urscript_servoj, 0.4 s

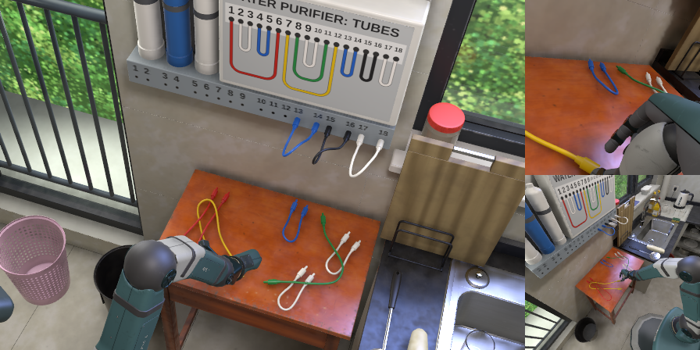R joints 12 22 129 -12 35, 559 -72 55, 21 31 -93, 78 -63 -3, 12, tips 15 27 124, 15 66 125, 7 44 74. Torso joints 513. Base. Camera -333 -455 1649, 59 22 -78, 40 -91 4
servoj([0.2067, 0.3805, 2.2540, -0.2041, 0.6053])
rq_move(223)
set_thumb([0.015, 0.027, 0.124])
set_index([0.015, 0.066, 0.125])
set_middle([0.007, 0.044, 0.074])
set_torso([0.513])
set_base([0.000, 0.000, 0.0000])

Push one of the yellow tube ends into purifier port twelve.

servoj([0.1899, 0.4919, 2.2120, -0.2775, 0.5921])
rq_move(222)
set_thumb([0.015, 0.028, 0.125])
set_index([0.015, 0.065, 0.125])
set_middle([0.006, 0.044, 0.074])
set_base([0.000, 0.000, -0.0001])
